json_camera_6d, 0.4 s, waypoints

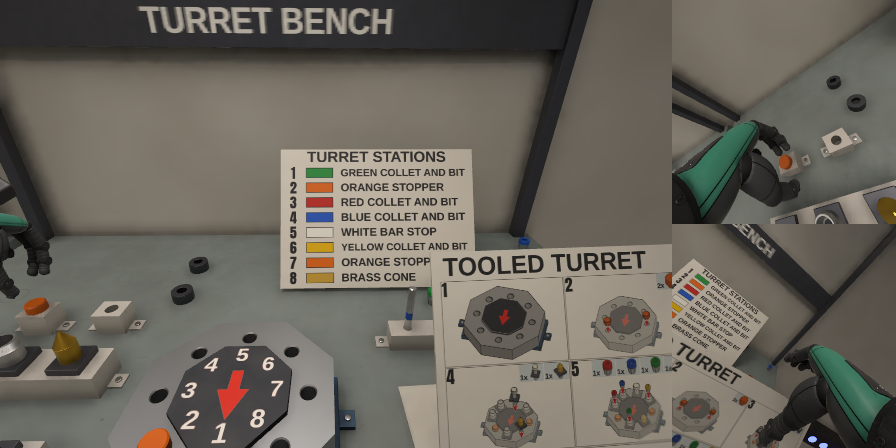R 395 -1 316, -1 62 78, -1 -78 62, 96, tips 15 -12 123, 21 106 124, 4 106 125, -13 107 122, -28 104 102. L -485 84 511, 1 91 42, 16 41 -90, 44, tips 15 -17 124, 23 -77 126, 6 -77 126, -10 -40 66, -22 -39 60. Base. Head -1 15. Camera 443, 0 -90 -44
{"right": {"position": [0.395, -0.001, 0.316], "rotation": [-1.000, 0.003, -0.017, -0.012, -0.781, 0.624], "gripper": 0.096, "thumb": [0.015, -0.012, 0.123], "index": [0.021, 0.106, 0.124], "middle": [0.004, 0.106, 0.125], "ring": [-0.013, 0.107, 0.122], "little": [-0.028, 0.104, 0.102]}, "left": {"position": [-0.485, 0.084, 0.511], "rotation": [0.987, -0.076, 0.145, 0.163, 0.414, -0.895], "gripper": 0.044, "thumb": [0.015, -0.017, 0.124], "index": [0.023, -0.077, 0.126], "middle": [0.006, -0.077, 0.126], "ring": [-0.010, -0.040, 0.066], "little": [-0.022, -0.039, 0.060]}, "base": [0.000, 0.000, 0.000], "head": [-0.024, 0.262]}

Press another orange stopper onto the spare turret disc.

{"right": {"position": [0.395, -0.001, 0.316], "rotation": [-1.000, 0.003, -0.017, -0.013, -0.780, 0.625], "gripper": 0.096, "thumb": [0.015, -0.012, 0.123], "index": [0.021, 0.106, 0.124], "middle": [0.004, 0.106, 0.125], "ring": [-0.013, 0.107, 0.122], "little": [-0.028, 0.104, 0.102]}, "left": {"position": [-0.534, 0.104, 0.561], "rotation": [1.000, -0.011, 0.027, 0.030, 0.431, -0.902], "gripper": 0.044, "thumb": [0.015, -0.017, 0.124], "index": [0.023, -0.077, 0.126], "middle": [0.006, -0.077, 0.125], "ring": [-0.010, -0.041, 0.065], "little": [-0.021, -0.039, 0.060]}, "base": [0.000, 0.000, 0.000], "head": [-0.024, 0.262]}
